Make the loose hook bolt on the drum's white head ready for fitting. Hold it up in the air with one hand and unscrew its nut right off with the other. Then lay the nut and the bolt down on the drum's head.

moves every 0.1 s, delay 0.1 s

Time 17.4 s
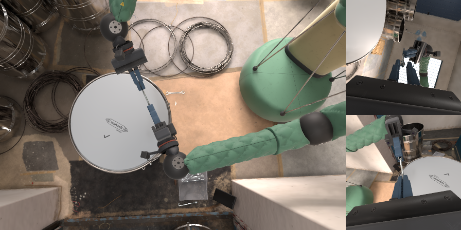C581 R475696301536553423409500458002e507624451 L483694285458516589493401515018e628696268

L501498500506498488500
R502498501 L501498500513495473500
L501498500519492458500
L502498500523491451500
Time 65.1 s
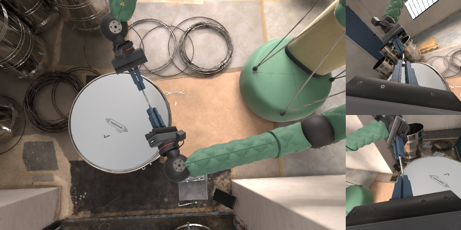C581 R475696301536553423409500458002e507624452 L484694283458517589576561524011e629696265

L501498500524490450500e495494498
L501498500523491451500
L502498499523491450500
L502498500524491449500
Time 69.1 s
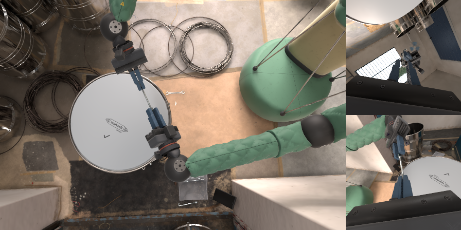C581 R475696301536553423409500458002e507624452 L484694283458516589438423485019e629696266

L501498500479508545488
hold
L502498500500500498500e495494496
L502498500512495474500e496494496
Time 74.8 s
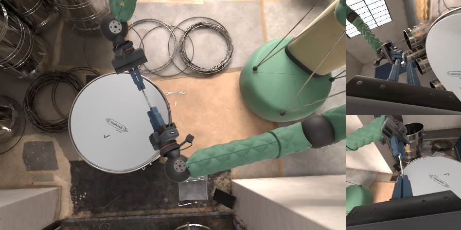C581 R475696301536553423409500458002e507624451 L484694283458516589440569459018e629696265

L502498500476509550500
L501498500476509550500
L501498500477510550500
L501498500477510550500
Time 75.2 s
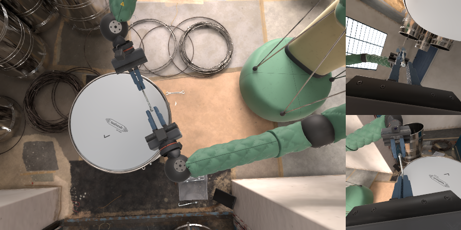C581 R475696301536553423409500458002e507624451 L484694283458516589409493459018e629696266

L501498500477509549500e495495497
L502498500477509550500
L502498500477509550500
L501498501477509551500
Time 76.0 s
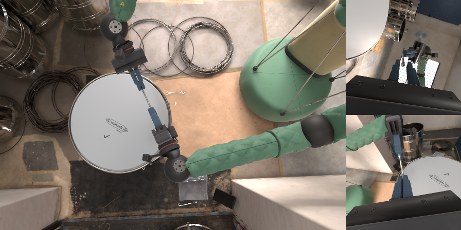C581 R475696302536553423409500458002e507624452 L484694283459516589491401514011e629696266

L502498500512495474500
L501498500520492458500e495494497
L501498500523491451500
L502498500524491449500
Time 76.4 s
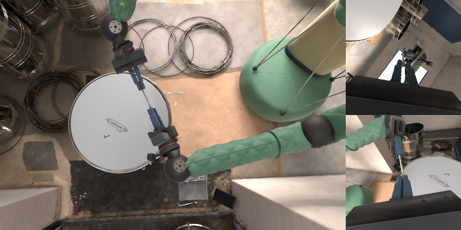C581 R475696301536553423409500458002e507624452 L484694283458516589443419488011e629696265

L502498500523491450500
L501498500523491450500
L501498500524491449500
L502498500524491449500
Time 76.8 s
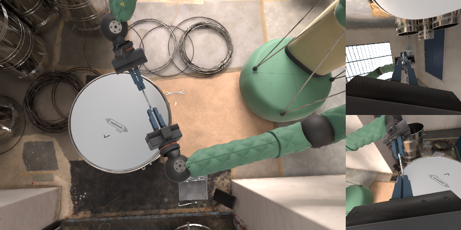C581 R475696301536553423409500458002e507624452 L484694283458516589409488460011e629696265

L502498500523491451500
L502498500523491451500e495493497
L501498500523491451500
L501498500523491450500
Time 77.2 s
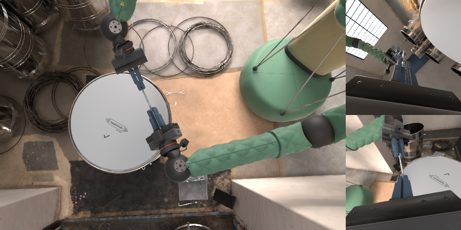C581 R475696301536553423409500458002e507624451 L484694283458517589429556456011e629696265

L502498500524491449500
L502498500524491451500
L502498500524491450500
L501498500524491450500
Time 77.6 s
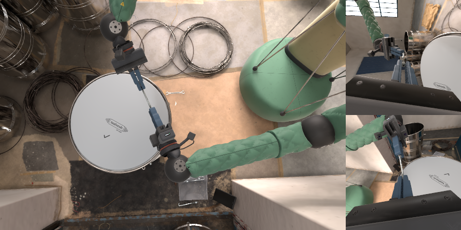C581 R475696301536553423409500458002e507624451 L484694283458517589505599484011e629696265

L501498500524491450500e494494497
L502498500523491450500
L502498499523491451500
L501498500523491451500
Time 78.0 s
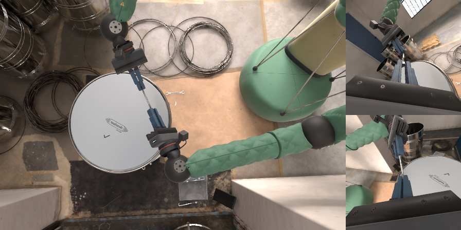C581 R475696301536553423409500458002e507624451 L484694283458517589570569520011e630696265

L501498500524491449500
L502497500523491450500
L502498500523490450500
L502498500523491451500
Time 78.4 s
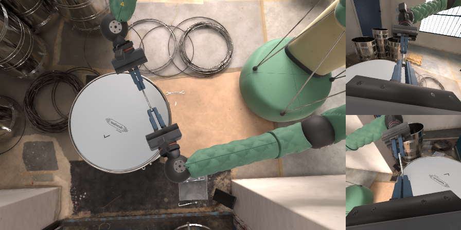C581 R475696301536553423409500458002e507624451 L484694283458517589590493543011e629696265

L501498500524491450500e495494498
L501498500523491451500
L502498500524491450500
L502498500522491454500
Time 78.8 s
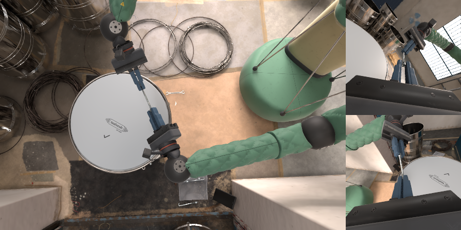C581 R475696301536553423409500458002e507624452 L484694283458516589550422538011e629696265

L502498500513495471500
L501498500505498489500
L501498500501500498500
hold
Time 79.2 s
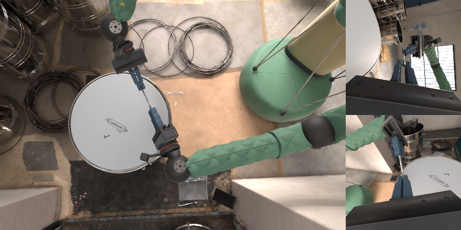C581 R475696301536553423409500458002e507624452 L484694283458516589526408529011e629696265

L502498500500500501510
L502498500498501506508
L501498500494502513500
L501498500487505528500
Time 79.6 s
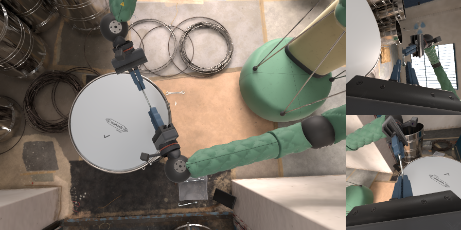C581 R475696301536553423409500458002e507624452 L484694283458516589535412532019e629696265

L502498500480508542500
L502498500477509548500
L501498500476509551500e495494498
L501498500477509550500
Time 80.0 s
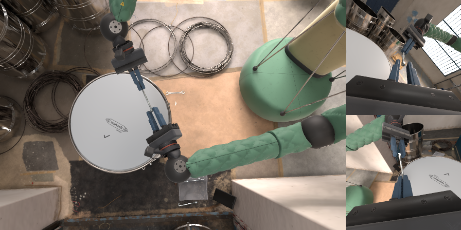C581 R475696301536553423409500458002e507624452 L484694283458517589578457545019e629696265

L501498500477510550500
L501498501477510551500
L501498501477509550500
L502498500476509550500
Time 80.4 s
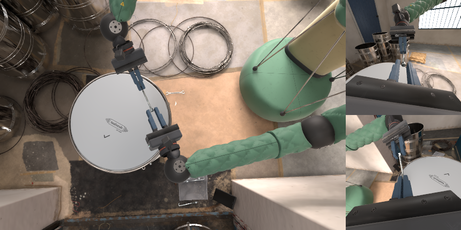C581 R475696301536553423409500458002e507624452 L484694283458516589584545531019e629696265

L502497500476509551500
L501498500477509551500
L501499500476509551500e494494498
L501498500476509550500
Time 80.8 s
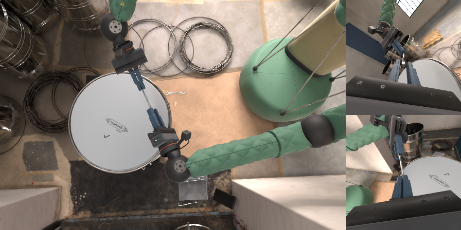C581 R475696301536553423409500458002e507624452 L484694283458516589538592501019e629696266

L502498499476510551500
L502498501477510549500
L501498500477509550500
L501498500477509550500
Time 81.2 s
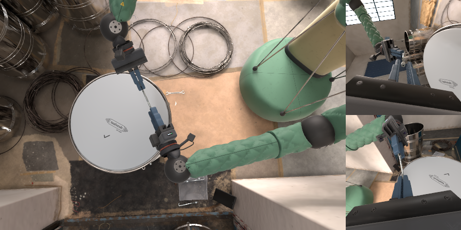C581 R475696301536553423409500458002e507624451 L484694283458516589456582464019e629696265

L501498500476509551500
L501498500477509550500
L502498500477509549500e495495497
L502498500476509550500
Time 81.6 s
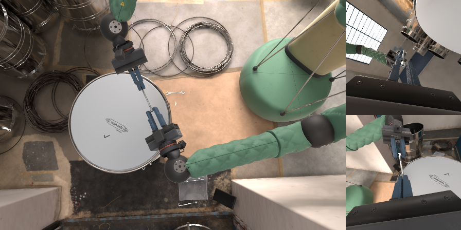C581 R475696301536553423409500458002e507624451 L484694283458516589411515456019e629696265

L501498500477509550500
L501498501477509550500
L501498501477509550500
L502498500476509550500
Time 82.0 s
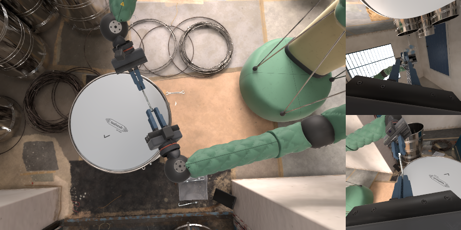C581 R475696302536553423409500458002e507624452 L484694283458516589426437477019e629696265

L501498500477509550500
L501498500477509551500
L501498500479508546488
hold
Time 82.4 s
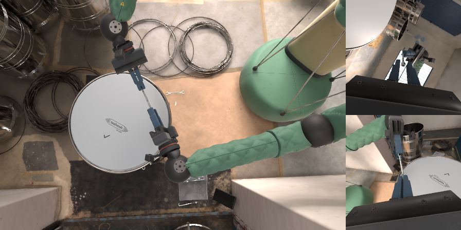C581 R475696301536553423409500458002e507624452 L484694283458516589479403507019e629696266

L502498500500500499500e495494496
L502498500512495474500e494494496
L501498500520492458500
L501498500523491450500
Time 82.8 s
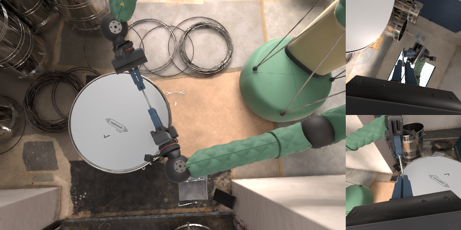C581 R475696301536553423409500458002e507624451 L484694283458516589459409497010e629696265

L501498500524491449500
L502498500524491450500
L502498500524491449500
L501498500523491450500e495494497
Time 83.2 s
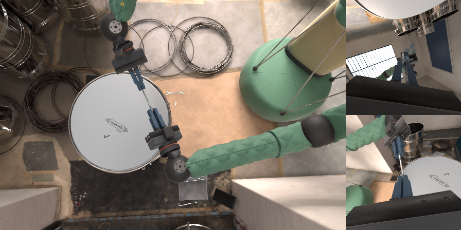C581 R475696301536553423409500458002e507624451 L484694283458516589412467465009e629696266

L501498500523491450500
L502498500523491450500
L502498500524491450500
L501498500524491450500
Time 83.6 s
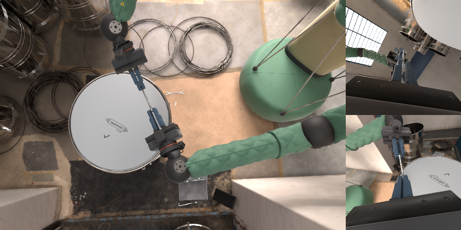C581 R475696301536553423409500458002e507624452 L484694283458517589419538455009e629696265

L501498500523491450500
L502498500523491450500
L502498500523491451500e495494497
L501498500524491450500
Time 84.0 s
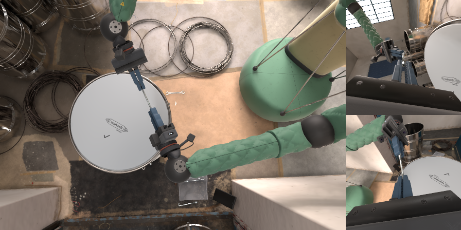C581 R475696302536553423409500458002e507624452 L484694283458517589485596475009e630696265

L501498500524491450500
L502498500524491450500
L502498500523491450500
L501498500523491450500
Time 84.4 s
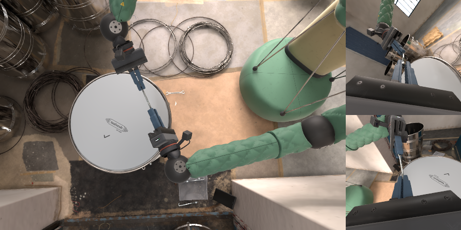C581 R475696301536553423409500458002e507624451 L484694283458517589557582511009e629696265

L501498500524491450500
L502498500524491450500e495494498
L502498500523491450500
L501498500523491451500
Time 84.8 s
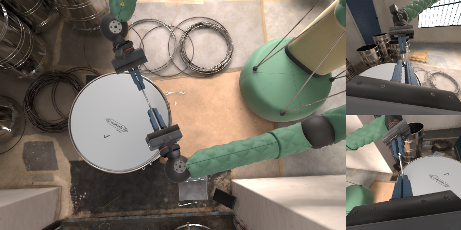C581 R475696301536553423409500458002e507624451 L484694282458516589591512540009e629696264

L501498500523491451500
L502498500523491450500
L502498500523491450500
L502498500523491450500
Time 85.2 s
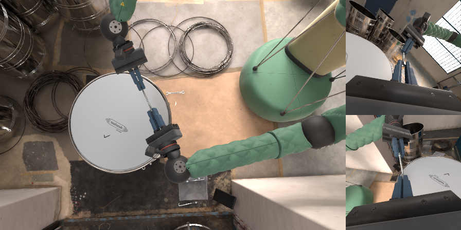C581 R475696301536553423409500458002e507624451 L484694282458516589571445543009e629696265

L501498500522491453500e495494497
L501498500514495471500
L502498500505498489500
hold
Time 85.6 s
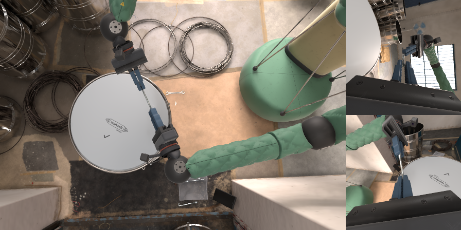C581 R475696301536553423409500458002e507624451 L484694282458516589526408529009e630696264

hold
L501498500498501506509
L501498500494503513500
L501498500487505528500
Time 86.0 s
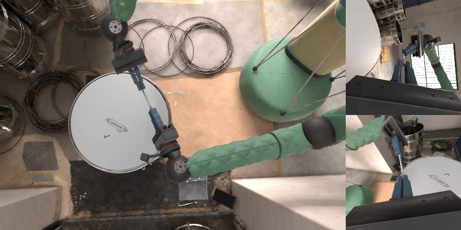C581 R475696301536553423409500458002e507624451 L484694282458516589535412532018e630696264

L501498500480508542500
L502498501477509550500
L502497500477509550500
L501498500477509551500
